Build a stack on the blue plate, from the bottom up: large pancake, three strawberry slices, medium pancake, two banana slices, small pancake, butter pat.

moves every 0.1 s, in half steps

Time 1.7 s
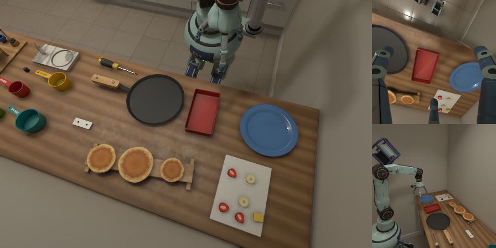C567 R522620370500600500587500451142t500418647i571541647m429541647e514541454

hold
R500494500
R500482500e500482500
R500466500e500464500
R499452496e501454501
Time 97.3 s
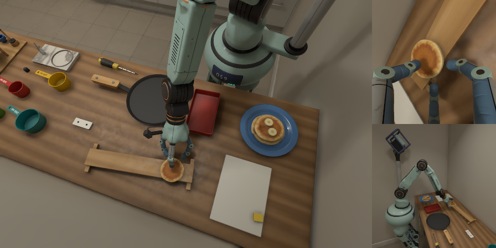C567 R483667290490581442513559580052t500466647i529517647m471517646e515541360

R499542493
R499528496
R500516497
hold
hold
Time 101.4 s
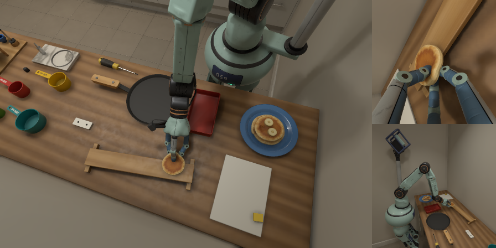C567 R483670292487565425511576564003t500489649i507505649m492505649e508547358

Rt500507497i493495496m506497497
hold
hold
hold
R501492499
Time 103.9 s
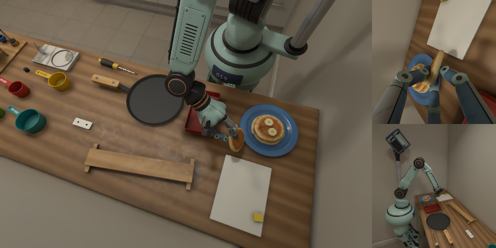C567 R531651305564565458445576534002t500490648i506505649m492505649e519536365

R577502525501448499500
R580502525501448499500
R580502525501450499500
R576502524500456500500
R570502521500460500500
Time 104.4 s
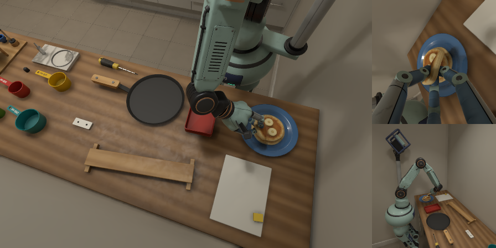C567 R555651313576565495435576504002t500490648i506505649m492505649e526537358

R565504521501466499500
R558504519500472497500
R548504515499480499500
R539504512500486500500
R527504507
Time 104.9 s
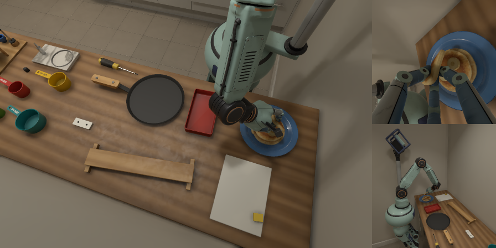C567 R570652318575565514436576488002t500490648i506505649m492505649e534538354

R517504506500496500500
R508502503
hold
hold
hold
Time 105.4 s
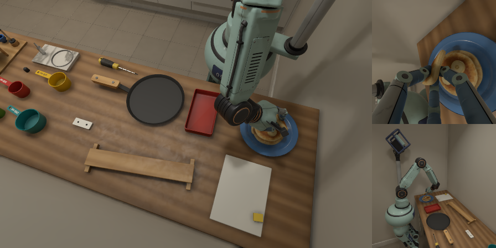C567 R572653319575565515437576487002t500490648i506505649m492505649e535538354

hold
R501508501
R503516503501502499500
R499524501
R494530500
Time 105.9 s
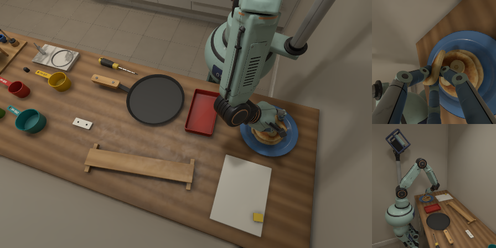C567 R572656319575564515437577488002t500490648i506505649m492505649e534540351

R483530497
R476528495
R476524495
R483522497
R490516498
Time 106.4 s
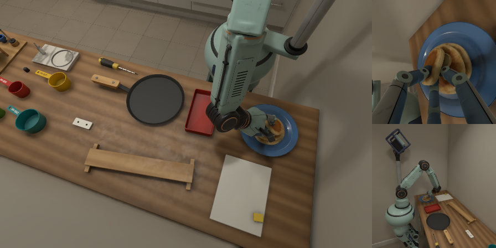C567 R567663318576564515437577488002t500490648i506505649m492505649e530546347

R493512498
hold
R499502501
hold
hold
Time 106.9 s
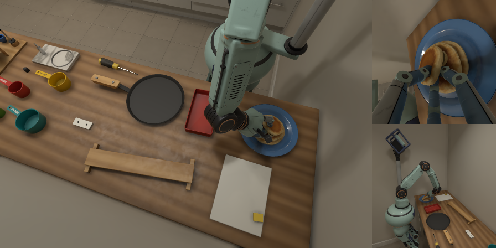C567 R566665318575564515437577488002t500490648i506505649m493505649e529547346

Ri494495496m505497497
Rt500501498i499498497m500499497
R496500499t500492499i508504498m492504498
R493498498t500486499i514507498m487507499
R486496497499500499500t500487499i515508499m487507500
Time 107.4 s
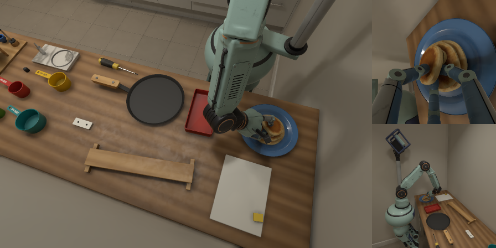C567 R565665318575564515437577488021t500480647i515509647m484509647e529547346

R479490495i510505500
R472480494
R470468493
R475456491500500503500
R479448487
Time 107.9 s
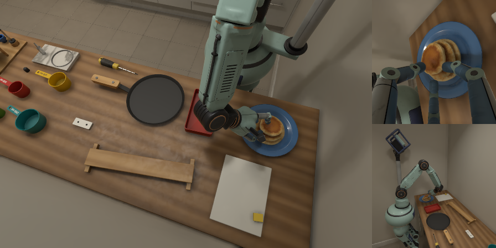C567 R559658316575564514437576488034t500475646i522512647m478512647e527544350

R485452473498500507500
R491464462498500513500
R496476456497500514500
R498484463497500511500
R499492479498500507500
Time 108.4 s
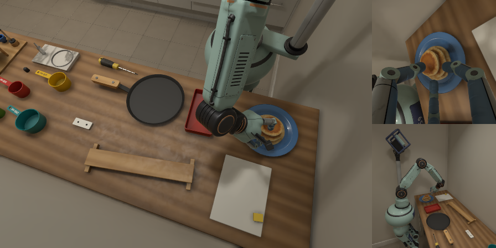C567 R556649307568572513429569486034t500475646i522512647m478512647e530539354

hold
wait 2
Rt500497501i502502501m498502501
Rt500484505i514508504m486508504
Rt500464505i532518504m468518504
Rt500455500i542524500m460523500
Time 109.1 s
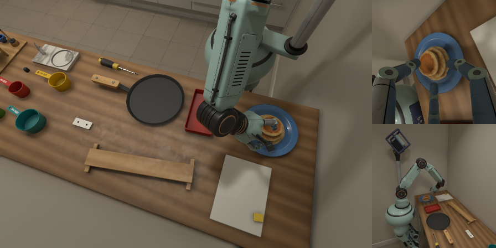C567 R556649306568573512429569486067t500457651i535520651m464520651e531539354

Rt500462496i536521496m465521496
Rt500478495i521512495
Rt500489497m490506497
hold
hold
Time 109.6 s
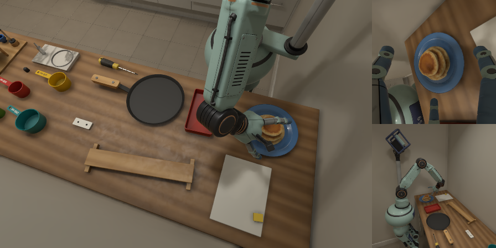C567 R556649306568573512429569486142t500417647i571541647m429541647e531539354

Rt500501500
R500502489500500503500t500513500i490494500m510494500
R499504470498500510500t500513500
R499506456497500517500t500511499i491495499m508495499
R499506450497500520500t500507499i492496499m508495499
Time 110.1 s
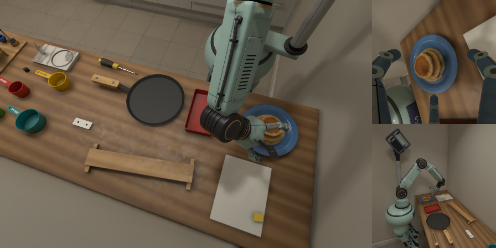C567 R555649302564576512425565486126t500429647i561535647m439536647e532540352

R499506448497500520500t500506500i491495500m509495500
R498506449496500518500t500505500i490494500m510494500
R499508450496500518500t500506500i490494500m510494500
R498508449496500518500t500507500i490494500m510494500
R499508448496500518500t500508500i490494500m510494500
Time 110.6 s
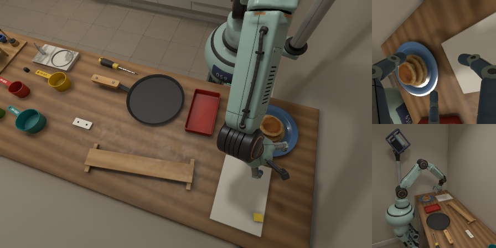C567 R554652287548587510414549483095t500440646i546527647m453527647e536544347

R499508450496500518500t500508500i490494497m510494498
R499508448494500520500t500508500i490494493m510494493
R499508448494500520500t500508500i490494489m510494489
R499508448496500518500t500509499i490494489m511494488
R498510449496500518500t500512493i496498494m504498494
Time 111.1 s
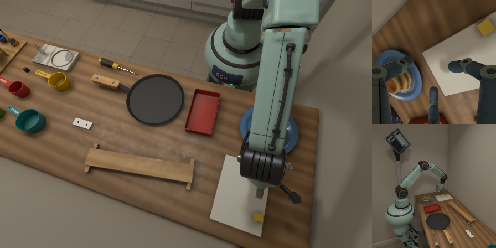C567 R554654272532595507407532482061t500453646i530517636m470517636e541549341

R498510449496500518500t500512490i496498496m504498496
R499510450496500518500t500512488
R501512449496500518500t500509496i497498497m503498497
R499512450497500517500t500506500i489494494m511494494
R499514450496500515500t500497502i500500501m500500501
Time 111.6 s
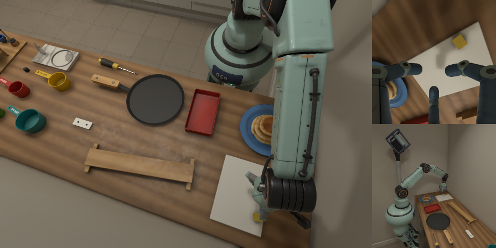C567 R553657258516599504403516481039t500470636i523513630m477513630e545558334

R498514449494500517500t500499497
R499516450496500515500t500501497i500500501m501500501
R499518450496500515500t500502497i503502501m497501501
R498520458496500513500
R499518470497500508500
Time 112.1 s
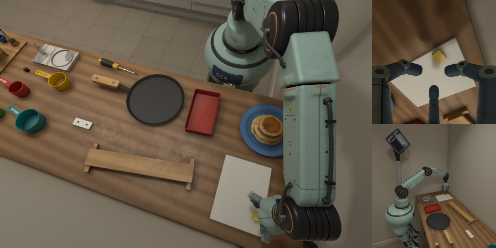C567 R552661246503600501402503480041t500470633i524514632m476514632e549570326

R500512483m499501500
hold
R499502499
hold
R500500500
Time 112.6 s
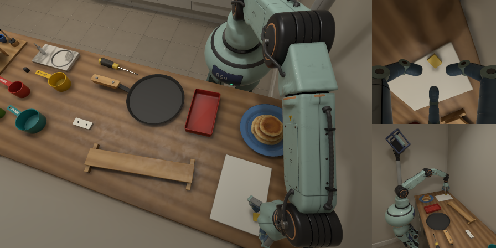C567 R551664243500600500402500481044t500470633i526515633m474515633e550573325

R500506500
R499520499
R497538500
R497552500501500499500
R497554500
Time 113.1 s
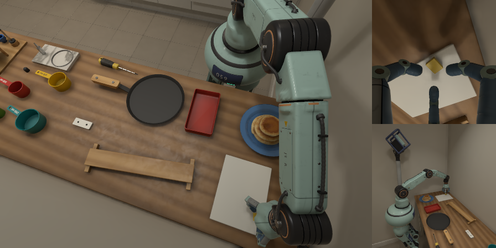C567 R551669243500600500402501481044t500470633i526515633m474515633e549577323

R499546499
R500534500499500499500
R500520500
R500508500
hold
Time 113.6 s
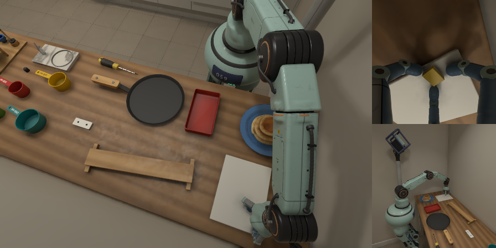C567 R551679243501600500402502481043t500470633i526515632m474515632e549581322

hold
Rt500513500i490494500m510494500
hold
Rt500511500i490494500m510494500
R500500500t500498499i499499499m501500499
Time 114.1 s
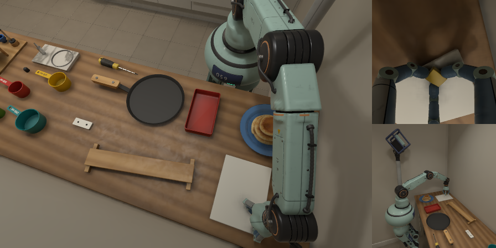C567 R551679243501600500402501481024t500481633i519511633m482510633e549581322

Rt500498499i499499499m501500499
Rt500499499i498499499m501499499
hold
hold
hold
Rm502500499
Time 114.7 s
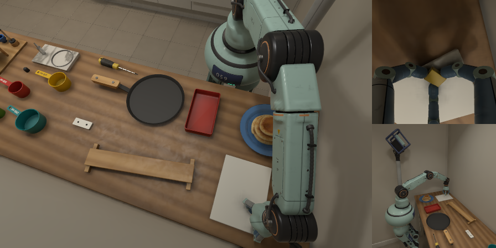C567 R551679243502600500402502481026t500479632i519510633m482510632e549581322

hold
hold
R500494500
R501486501
R500470503
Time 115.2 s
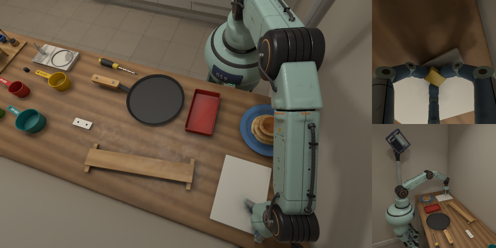C567 R551677243502600500402502481026t500479632i519510633m482510632e549580322

R501452507
R505434517
R509422530
R516418557
R523424584
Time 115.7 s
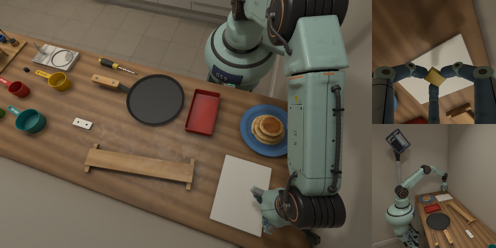C567 R554657253501600500402501480026t500479632i519510633m482510632e550563330

R528440606
R534460624501500501500
R538480631
R538492633
R535498633
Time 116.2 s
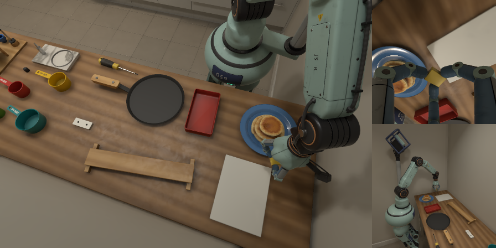C567 R563650286501600499402500480026t500479632i519510633m482510632e553537353

R534502629
R531504618
R528506601
R523506578
R518508564501500501500
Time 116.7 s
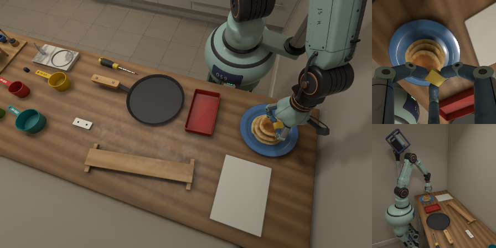C567 R570651312501600499402500480026t500479632i519510633m482510632e554526371

R512508544
R508506528503500500500
R503504514
hold
hold
hold
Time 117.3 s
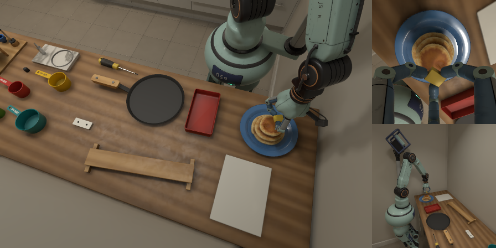C567 R572652319500600500402500480026t500479632i519510633m482510632e555525374

R501512499
R503524500
R503538500
R503546500
R503544500
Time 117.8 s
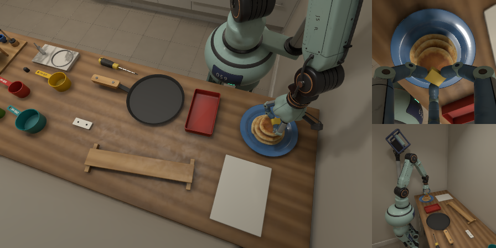C567 R573660319500600501402500480026t500479632i519510633m482510632e557528368

R501536501
R500522500
R500512500
R500506500
hold
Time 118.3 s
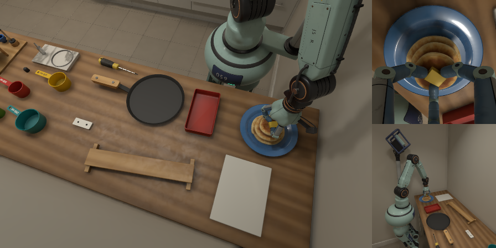C567 R573666319500600500402500480026t500479632i519510633m482510632e558530363

hold
hold
R500498500t500497501i501501501m498501501
Rt500491503i508505503m492505504
R500496500t500487504i512507504m488508505
R500490500t500489502i511507503m489507503
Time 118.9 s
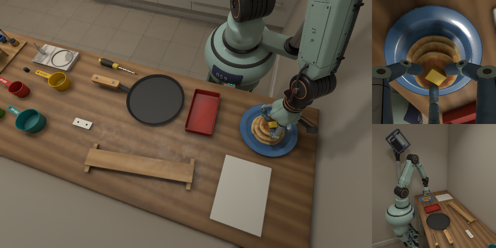C567 R573665319500600500402500480046t500469636i527515636m473515636e558530364

R500482500t500494501i506504502
R500468500
R500452500
R501436501
R503424509500500500500
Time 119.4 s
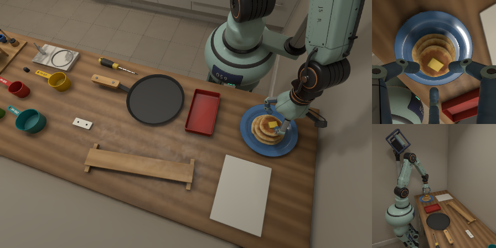C567 R573652320500600500402500481055t500465636i531518637m469518637e556526372

R512430538
R523442570500500500500
R529456584
R527468580
R523478567
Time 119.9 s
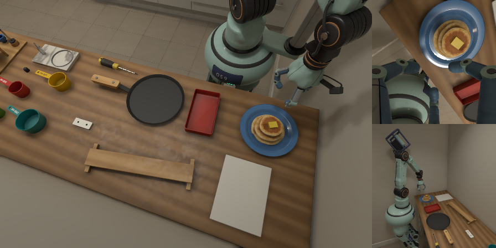C567 R579639338500600499402500480055t500465636i531518637m469518637e551519394

R518484553
R514490537
R508494523
R504498510
R501500504
